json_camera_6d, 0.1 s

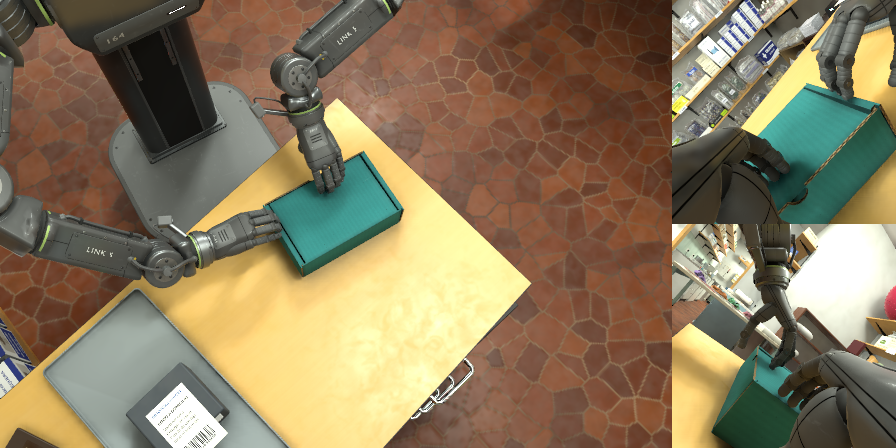R -139 7 1194, 48 2 88, 76 -52 -40, 51, tips 12 7 105, 18 71 105, 3 69 105, -10 72 102, -23 72 93. L -37 -92 1221, 4 44 90, -41 -81 42, 50, tips 12 -9 105, 17 -71 105, 3 -72 105, -11 -71 102, -23 -72 92. Base. Camera 1184, 1 -35 -94
{"right": {"position": [-0.139, 0.007, 1.194], "rotation": [-0.445, -0.856, 0.263, 0.756, -0.516, -0.403], "gripper": 0.051, "thumb": [0.012, 0.007, 0.105], "index": [0.018, 0.071, 0.105], "middle": [0.003, 0.069, 0.105], "ring": [-0.010, 0.072, 0.102], "little": [-0.023, 0.072, 0.093]}, "left": {"position": [-0.037, -0.092, 1.221], "rotation": [-0.912, 0.382, -0.151, -0.409, -0.811, 0.418], "gripper": 0.050, "thumb": [0.012, -0.009, 0.105], "index": [0.017, -0.071, 0.105], "middle": [0.003, -0.072, 0.105], "ring": [-0.011, -0.071, 0.102], "little": [-0.023, -0.072, 0.092]}, "base": [0.000, 0.000, 0.000]}

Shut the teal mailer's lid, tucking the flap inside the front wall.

{"right": {"position": [-0.139, 0.008, 1.196], "rotation": [-0.444, -0.858, 0.260, 0.759, -0.514, -0.399], "gripper": 0.051, "thumb": [0.012, 0.006, 0.105], "index": [0.018, 0.071, 0.105], "middle": [0.003, 0.069, 0.106], "ring": [-0.010, 0.072, 0.102], "little": [-0.023, 0.074, 0.091]}, "left": {"position": [-0.037, -0.091, 1.223], "rotation": [-0.912, 0.381, -0.153, -0.409, -0.814, 0.413], "gripper": 0.048, "thumb": [0.013, -0.009, 0.104], "index": [0.017, -0.070, 0.105], "middle": [0.003, -0.068, 0.105], "ring": [-0.011, -0.070, 0.102], "little": [-0.023, -0.072, 0.092]}, "base": [0.000, 0.000, 0.000]}
